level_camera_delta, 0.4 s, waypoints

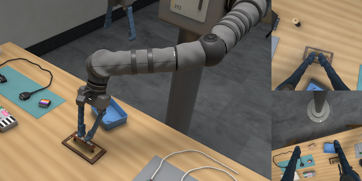R -34 514 1053, 2 100 2, 74 0 -68, 124. L -128 719 691, -20 94 -28, -85 -2 53, 13. Camera 798, 3 60 80, 100 -6 0

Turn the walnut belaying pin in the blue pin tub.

R516532470512551482500 L526504537522440506494
